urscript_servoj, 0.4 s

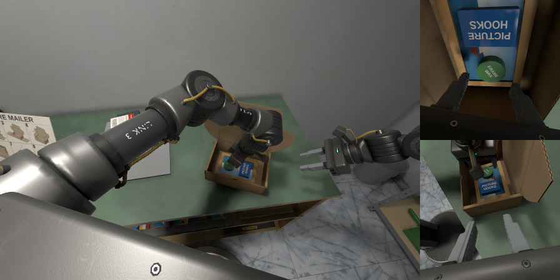R joints 75 54 -90 101 -47 18 51, 511 -217 989, 3 69 -72, 100 -5 0, 42. L joints 84 -16 -125 63 -75 1 65, 525 33 866, 10 32 -94, -96 29 -1, 64. Torso joints 825. Base. Head 15 52. Camera 122 19 1514, 60 16 -79, 26 -97 0
servoj([1.3150, 0.9434, -1.5651, 1.7677, -0.8201, 0.3184, 0.8987]) # right
rq_move(158) # right
servoj([1.4674, -0.2827, -2.1897, 1.1024, -1.3026, 0.0168, 1.1393]) # left
rq_move(108) # left
set_torso([0.825])
set_base([0.000, 0.000, 0.0000])
set_head([0.2626, 0.9069])

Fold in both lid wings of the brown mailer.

servoj([1.3392, 0.7864, -1.6085, 1.3152, -0.7564, 0.6809, 0.7298]) # right
rq_move(172) # right
servoj([1.6370, 0.0919, -2.0372, 1.5463, -1.1477, 0.0364, 1.2376]) # left
rq_move(126) # left
set_torso([0.826])
set_base([0.000, 0.000, -0.0005])
